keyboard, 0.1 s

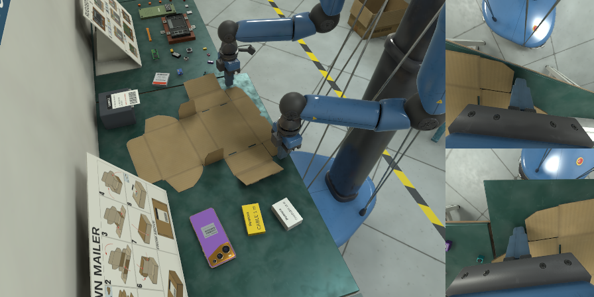R 11 849 978, 1 100 0, 44 0 -90, 0. L 183 850 623, 0 100 0, 44 0 -90, 0. Base. Camera 870, -1 80 61, 100 2 0

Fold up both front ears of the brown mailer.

R> d1 f2 s2 L> a1 f2 w2
